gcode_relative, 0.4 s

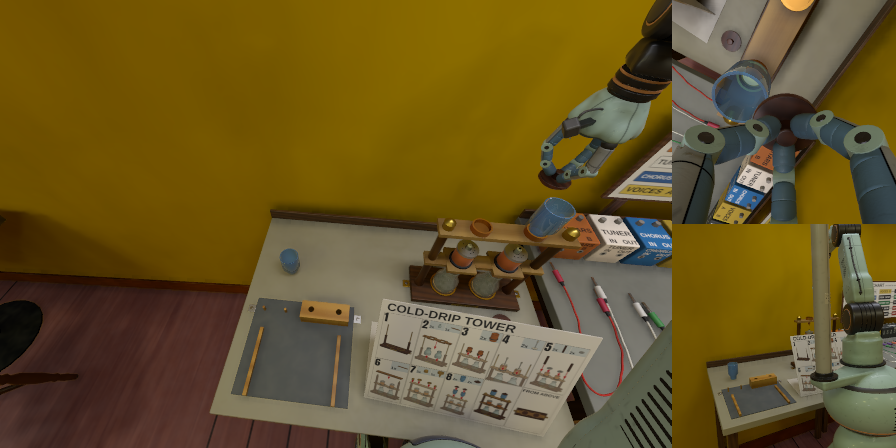R 482 -161 1170, -1 1 -100, 100 0 -1, 10, tips 0 -11 146, 12 7 146, -12 7 146. Base. Head 6 52. Camera 47 218 1516, 61 6 -79, 10 -99 0

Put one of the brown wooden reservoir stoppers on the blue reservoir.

G91 G1 X-37.5 Y-13.9 Z-1.4 A0.0 B0.0 C0.0 S8.6
